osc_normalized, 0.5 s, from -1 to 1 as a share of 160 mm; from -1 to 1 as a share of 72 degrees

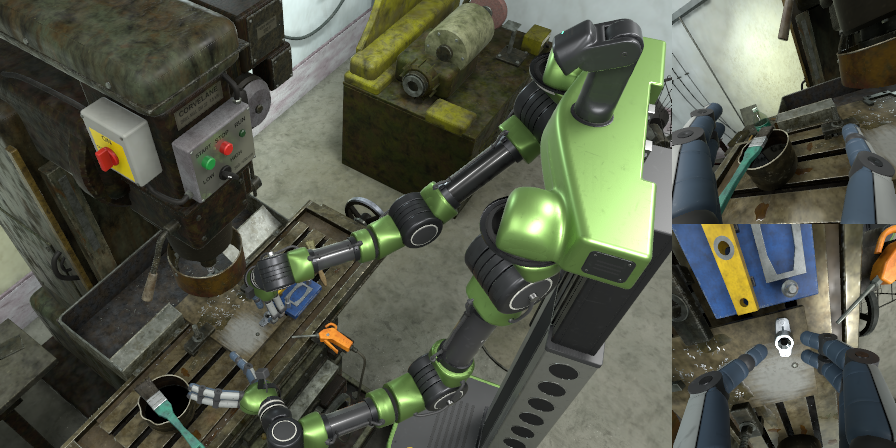R 604 193 57, -5 2 -100, -93 36 5, 36, tips 0 -27 145, 12 26 147, -12 26 147. L 602 434 153, 99 -12 0, -11 -89 -44, 126, tips 0 75 145, 12 -74 147, -12 -74 147. Base. Camera 147 871 1355, 24 -60 -77, -93 -38 1

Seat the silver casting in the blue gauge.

[0.003, 0.000, -0.091, 0.000, 0.000, 0.000, 0.43, 0.000, 0.000, 0.000, 0.000, 0.000, 0.000, 0.000, 0.000, 0.000, 0.000, 0.000, 0.000, 0.000, 0.000, 0.000, -1.00, 0.000, 0.000, 0.000, 0.000, 0.000, 0.000, 0.000, 0.000, 0.000, 0.000, 0.000, 0.000]
